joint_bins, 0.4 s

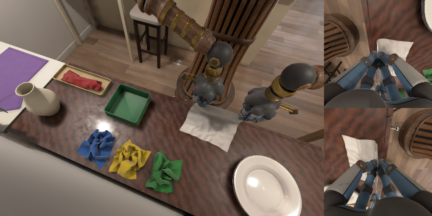R joints 32 91 -109 109 85 -68 -59, 616 -50 110, 2 7 -100, -73 68 3, 2, tips 0 -11 181, 12 2 184, 0 11 184, -12 -2 184. L joints 48 64 -89 112 67 -96 -77, 618 150 111, 1 -7 -100, 75 66 -3, 0, tips 0 10 182, 12 -1 184, 0 -9 183, -11 2 184. Torso joints 354. Base. Camera 1036 -112 745, -44 -15 -88, -35 93 2

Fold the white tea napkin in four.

123 127 132 105 153 120 104 0 128 128 128 128 128 129 128 128 128 128 128 128 117 131 136 105 145 122 119 0 128 128 128 128 128 128 128 128 128 128 128 128 128 128 128 128
